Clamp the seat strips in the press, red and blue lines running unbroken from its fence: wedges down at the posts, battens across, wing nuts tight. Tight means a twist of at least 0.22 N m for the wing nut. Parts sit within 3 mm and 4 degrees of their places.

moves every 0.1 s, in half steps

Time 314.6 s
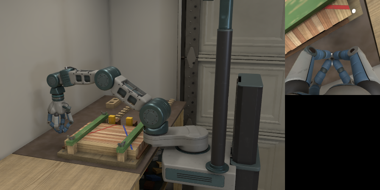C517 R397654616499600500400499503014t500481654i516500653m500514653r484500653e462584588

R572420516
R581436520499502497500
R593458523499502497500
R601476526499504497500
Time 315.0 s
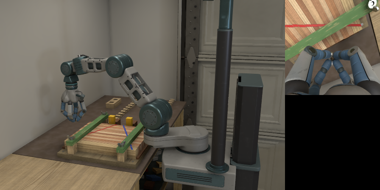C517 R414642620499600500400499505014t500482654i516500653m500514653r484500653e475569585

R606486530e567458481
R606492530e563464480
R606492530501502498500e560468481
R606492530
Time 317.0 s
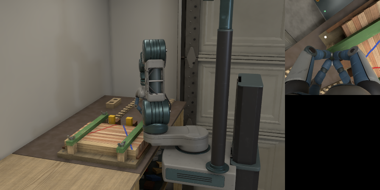C517 R504645645499600500401499510014t500482654i516500653m500514653r484500653e513552579

R500498500i489499494r512499493
Ri488499494r511499494
R499504502501502498500i488499494r511499494
R497512501i488499494r511499494
R496516499499500497500i488499494r511499494
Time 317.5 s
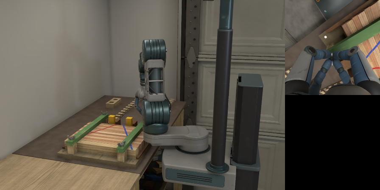C517 R504646645500600500401500511014t500482654i516500653m500514653r484500653e512552579

R497516501i488499494r511499494
R499512502i488498494r511499494
R500506500i488498494m500491495r511498494
Ri489500494r512498493
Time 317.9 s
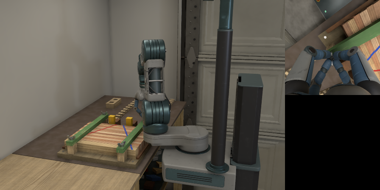C517 R503649645501600500401501511014t500481654i516500653m500514653r484500653e512553580

Rr512498493
Ri490500494r512498493
Rt500504498i495500497m500495498r506499497
Rt500499500i500500501m500499500r501500500
Rt500498500i502500500m500502500r498500500
Rt500496500i504500500m500504500r496500500
Rt500488501i513500501m500515501r488500501
Rt500482502i521500503m500523503r478500502
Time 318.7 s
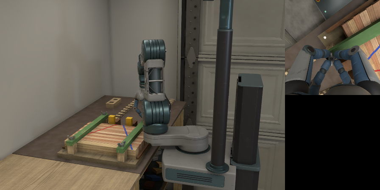C517 R503649645501600500401501511024t500476655i520500653m500519654r479500654e512553580

Rt500485502i519500503m500520503r480500503
Rr487500502
Rt500496501i506500501m500506501
Ri503500501m500503501
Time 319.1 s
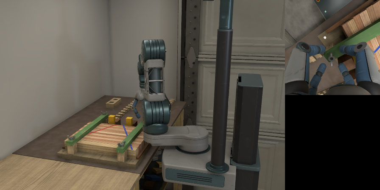C517 R503649645501600500401501511058t500461657i538500656m500538657r460500657e512553580

R510494500r499500501
R529486496
R540484506500498500500
R535490527500494500500
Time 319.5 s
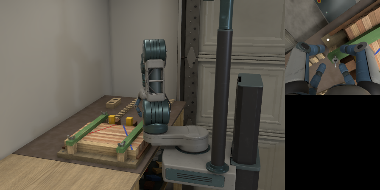C517 R508647645501600500401501510061t500460657i540500657m500540657r459500658e513552579

R535498534500490500500
R543500522500488500500
R547500499500488500500
R539500476500488500500m500496499
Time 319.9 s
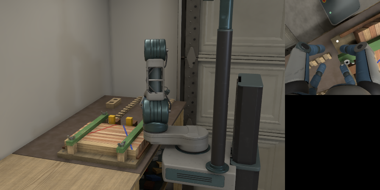C517 R516646649500600500400500501066t500460657i540500657m500545658r459500658e514552582

R519500462501490498500m500494499
R496502453498488499500m500494499
R473502462498488499500m500495499
R456502479500486500500m500499500
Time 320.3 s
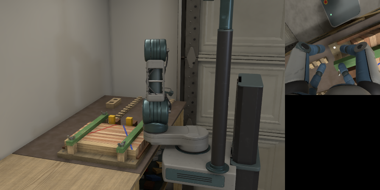C517 R518646642500600500400500495059t500460657i540500657m500538657r459500658e514552575

R452502503500486500500
R457502526500486500500m500505501
R475502543500488500500m500507502
R496500551500490500500m500508502
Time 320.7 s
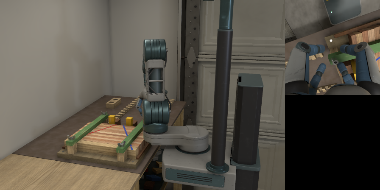C517 R509647645501600500401501484057t500460657i540500657m500536656r459500658e513552579

R518500547500490500500m500507502
R538500533500488500500m500504500
R545500512502488501500
R544500486502490501500m500497499
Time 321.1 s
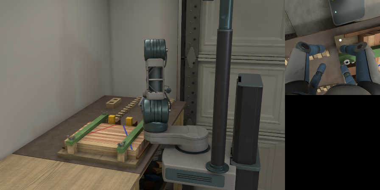C517 R515647652500600500403500475069t500460657i540500657m500548658r459500658e514553585

R530500467500490500500m500493499
R511502449497488498500m500491499
R486500454501486498500m500494499
R461502468500486500500
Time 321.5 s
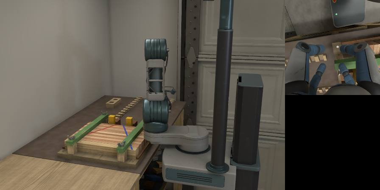C517 R517647645500600501405501469059t500460657i540500657m500538657r459500658e514552578

R452502491498486499500
R452502513498486499500m500504501
R464502534500488500500m500506502
R483502549500488500500m500507502
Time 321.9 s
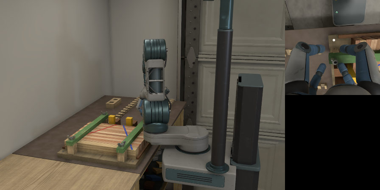C517 R508647646501600500409501459058t500460657i540500657m500537656r459500658e513552580

R506500551500488500500m500506502
R527500541500490500500m500503501
R541500521502490501500
R546500500502488501500m500497499
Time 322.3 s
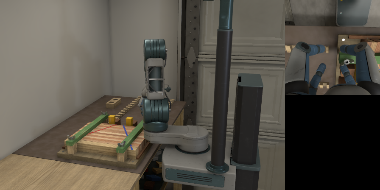C517 R512647654501600500412501452068t500460657i540500657m500547659r459500658e514553588

R536500476500488500500m500494499
R522502454498488499500m500492498
R497500452500488500500m500495499
R473502459498486499500
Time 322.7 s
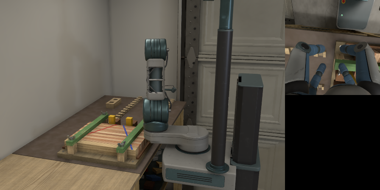C517 R517647648500600501417500445059t500460657i540500657m500538657r459500658e515552582

R457502478498486499500
R451502500500488500500m500504501
R456502525500488500500m500506501
R472502544500488500500m500507502e490512539
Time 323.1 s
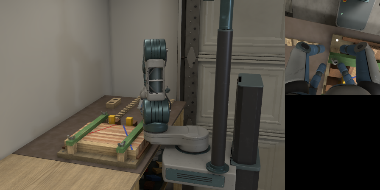C517 R508647647500600500422501437058t500460657i540500657m500537657r459500658e513552582

R493500551500488500500
R516500543500488500500m500502501
R534500531502490501500
R545500512502490501500m500497499
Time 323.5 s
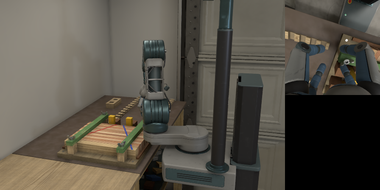C517 R509647656501600500428500431067t500460657i540500657m500546659r459500658e513554590

R541500487502488501500m500494499
R533502462498488499500m500492498
R510500454501488498500
R484502453499488497500
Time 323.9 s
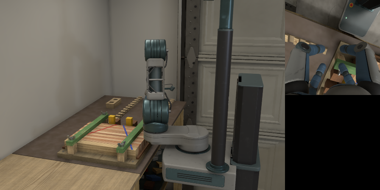C517 R515647652500600501434501425058t500460657i540500657m500537657r459500658e514553585

R464502468498486499500
R452502489498486499500m500505501
R450502495500490500500t500504500i496500500m500499501r505500499
R461502483r505500499
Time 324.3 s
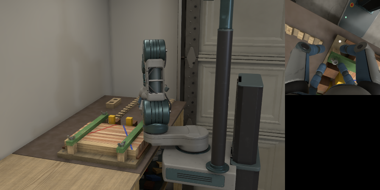C517 R508647648501600500440501420057t500460657i540500657m500536656r459500658e513553581

R476500478t500504500i496500500m500498501r505500500
Rt500501500m500499500r502500500
Rt500506498i491500497m500491497r509500497
Rt500502499i497500499m500497499r504500499
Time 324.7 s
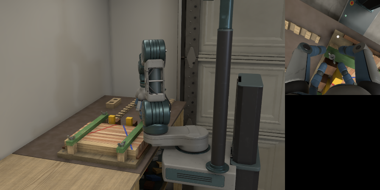C517 R504648645500600501441501419050t500465657i535500657m500534657r465500657e512553579

Rt500506498i491500497m500491497r509500497
Rt500507502i494500502m500495502r506500502
Rt500508502i492500502m500493502r507500502
Rt500509501i493500502m500493502r507500502
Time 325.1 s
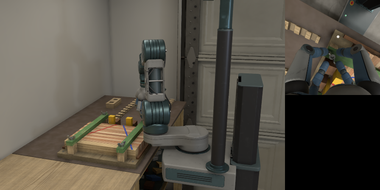C517 R504648645500600501441501419034t500473658i526500657m500526657r474500657e512553579

Rt500503500i493500501m500496501r507500501
Rt500505497i494500497m500493496r506500497
Rt500509495i489500493m500486492r512500493
Rt500511494i487500491m500485491r513500491
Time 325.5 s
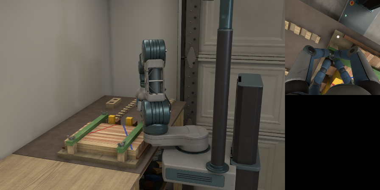C517 R504648645500600501441501419026t500476657i519500656m500522656r481500656e512553579

Rt500511495i488500493m500485493r513500493
Ri492500497m500490496r507500497
Rt500505499
hold
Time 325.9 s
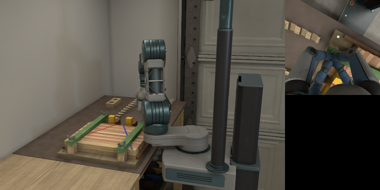C517 R504647645500600501441501419007t500486653i510500651m500512652r491500651e512553579

Rr504500498
R501500498500518500500t500505497i494500496m500491495r506500496
R499500497500552500500
R499502497500576500500t500506497i492500496m500489494r508500496
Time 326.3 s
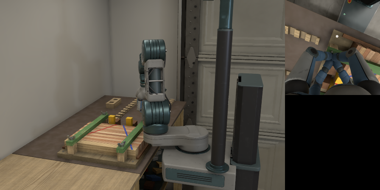C517 R504647645500600501428501430006t500487652i509500651m500511652r491500650e512553579

R498502499500586500500t500504499i494500498m500491496r506500498
R500500500500586500500t500505498i492500496m500489494r508500496
R500500500500586500500t500505498m500489494r508500496
R500502500500586500500t500506498m500488494
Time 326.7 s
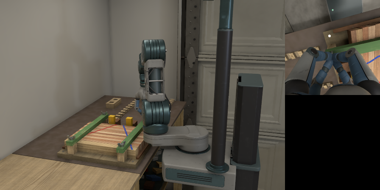C517 R504647645501600501403501478005t500487653i509500651m500512652r491500651e512553579

R500502500499586502500
R500502500499586502500i491500496
R500504500500588500500t500506497i491500495r509500495
R500504500500588500500
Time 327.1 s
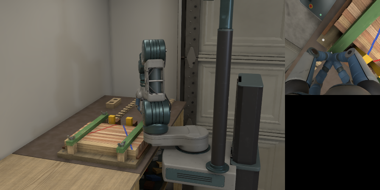C517 R504647644501600500411500546005t500488653i509500652m500512653r491500651e512553579

R500504500500588500500
R500504500500576500500
R500500500500490500500
hold
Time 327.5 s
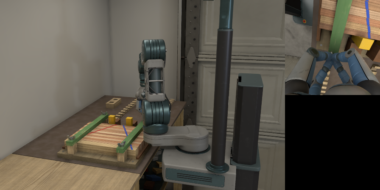C517 R504647644501600500432500573005t500488653i509500652m500512653r491500651e512552579

hold
hold
hold
R502500501500492500500
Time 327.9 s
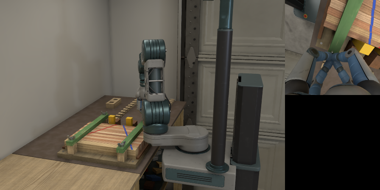C517 R504647645500600500425500567005t500488653i509500652m500512653r491500651e512552579

R502498501500486500500t500501499i498500498m500494496r502500498
R500480500500488500500t500489502i512500503m500509501r488500503
R498458499t500480504i522500505m500520504r477500506
R488450496500494500500t500481503i523500505m500520504r477500506
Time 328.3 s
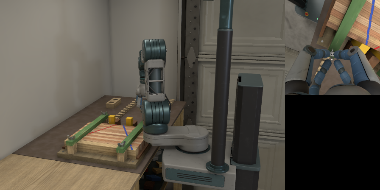C517 R503641644500600500421500561029t500474656i522500655m500523655r478500655e513552577

R477454494500488500500t500492502i512500503m500512503r487500504
R467464492500484500500t500487500i516500501m500516501r484500501
R462470488500482500500t500478501i524500501m500524501r476500501
R458476488500480500500t500467500i534500500m500534500r466500500
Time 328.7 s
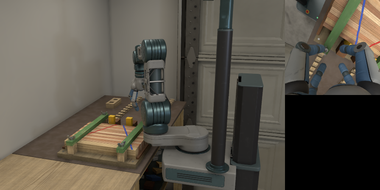C517 R496634642501600500414500552071t500454658i544500658m500544658r456500658e512552574

R458476488500480500500t500463500i538500500m500538500r462500500
R458476488499480502500t500462499i540500499m500540499r460500499
R458476488499480502500t500474501i531500500m500531500r468500500
R458476488499480502500t500484500i521500499m500520499r479500499
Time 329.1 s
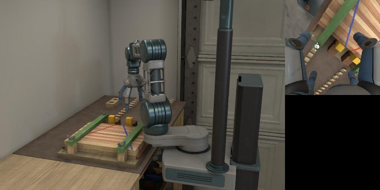C517 R487629640500600500408500538157t500412658i588500658m500588658r412500659e512552573

R459476489500482500500t500493499r491500499
R462478488500482500500t500496499
R466482489500484500500m500501500
R480488494
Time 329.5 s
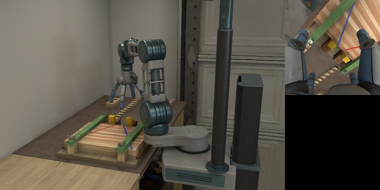C517 R480624637500600500404500527160t500406657i594500657m500593657r407500658e510552572

hold
R500500500499500502500
hold
hold
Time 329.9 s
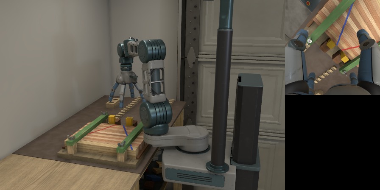C517 R479624637500600500404500527160t500406657i594500657m500593658r407500658e510552572

hold
hold
hold
hold
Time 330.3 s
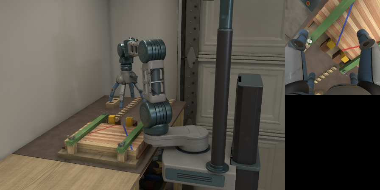C517 R479624637500600500404500527160t500406657i594500657m500593658r407500658e510552572

hold
hold
hold
hold
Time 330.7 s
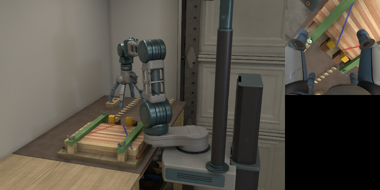C517 R479624637500600500404500527160t500406657i594500657m500593658r407500658e510552572

done
